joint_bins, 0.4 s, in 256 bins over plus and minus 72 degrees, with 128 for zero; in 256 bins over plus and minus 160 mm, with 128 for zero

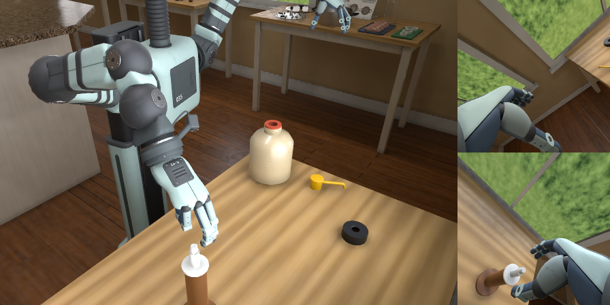R joints 163 62 29 75 72 -8 -61, 484 -555 232, 1 0 -100, 90 -44 1, 64, tips 13 1 104, 20 77 105, 5 77 106, -8 34 55. L joints 164 29 45 85 68 -34 -41, 506 243 367, 0 0 -100, -100 0 0, 81, tips 13 10 103, 18 -89 104, 3 -89 105, -11 -90 102. Torso joints 679. Base. Camera 718 -918 641, -36 76 -54, 90 43 0

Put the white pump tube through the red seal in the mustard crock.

125 128 126 123 125 127 126 200 128 128 128 128 128 128 128 128 128 128 128 128 128 128 128 128 128 128 128 255 128 128 128 128 128 128 128 128 128 128 128 128 128 128 128 128
